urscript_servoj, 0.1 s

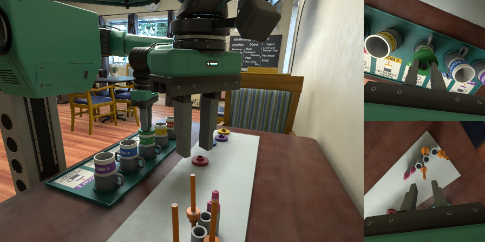R joints 96 39 -95 74 -85 89 -113, 712 -289 217, 0 1 -100, -53 -85 -1, 29. L joints 86 22 -97 116 83 -84 -77, 445 14 118, 0 0 -100, 15 -99 0, 23. Torso joints 598. Base. Camera 791 -539 326, -36 89 -28, 93 38 2
servoj([1.6674, 0.6802, -1.6558, 1.2946, -1.4874, 1.5612, -1.9720]) # right
rq_move(188) # right
servoj([1.5007, 0.3862, -1.6921, 2.0196, 1.4433, -1.4684, -1.3432]) # left
rq_move(202) # left
set_torso([0.598])
set_base([0.000, 0.000, 0.0000])

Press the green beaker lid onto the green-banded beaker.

servoj([1.4947, 0.3846, -1.6973, 2.0183, 1.4336, -1.4636, -1.3424]) # left
rq_move(224) # left
set_base([0.000, 0.000, -0.0001])
